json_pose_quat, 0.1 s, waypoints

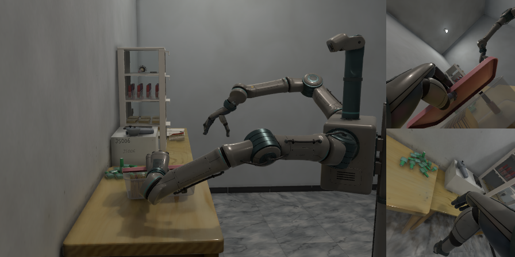R 648 -168 153, 0 0 -100, 100 9 0, 93, tips 15 -10 122, 21 103 119, 4 105 123, -13 105 119, -28 101 98. L 626 373 128, 44 -79 -44, -16 41 -90, 0, tips 16 -39 121, 21 -53 120, 4 -51 121, -12 -49 118, -28 -51 106. Camera -40 1522 487, 43 -89 -17, -90 -43 0
{"right": {"position": [0.648, -0.168, 0.153], "rotation": [0.001, 0.675, 0.738, 0.002], "gripper": 0.093, "thumb": [0.015, -0.010, 0.122], "index": [0.021, 0.103, 0.119], "middle": [0.004, 0.105, 0.123], "ring": [-0.013, 0.105, 0.119], "little": [-0.028, 0.101, 0.098]}, "left": {"position": [0.626, 0.373, 0.128], "rotation": [0.149, -0.187, 0.826, -0.510], "gripper": 0.000, "thumb": [0.016, -0.039, 0.121], "index": [0.021, -0.053, 0.120], "middle": [0.004, -0.051, 0.121], "ring": [-0.012, -0.049, 0.118], "little": [-0.028, -0.051, 0.106]}}

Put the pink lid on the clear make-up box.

{"right": {"position": [0.647, -0.168, 0.154]}, "left": {"position": [0.626, 0.373, 0.121], "thumb": [0.016, -0.064, 0.109], "index": [0.019, -0.033, 0.111], "middle": [0.005, -0.045, 0.118], "ring": [-0.012, -0.046, 0.117], "little": [-0.028, -0.052, 0.107]}}
